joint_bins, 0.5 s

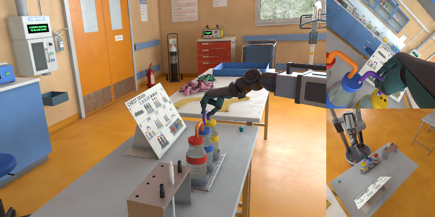R joints 14 91 57 37 -39 -44, 745 -79 995, 39 8 -92, 90 19 40, 9, tips 16 40 122, 21 64 123, 3 63 125, -8 32 79, -18 32 70. Torso joints 627. Base. Camera 228 927 1374, 57 -77 -30, -82 -58 -6

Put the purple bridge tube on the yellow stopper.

128 124 128 131 132 123 0 128 121 131 128 130 129 128 130 129 128 128 128 128 128 128 128 128 128 128
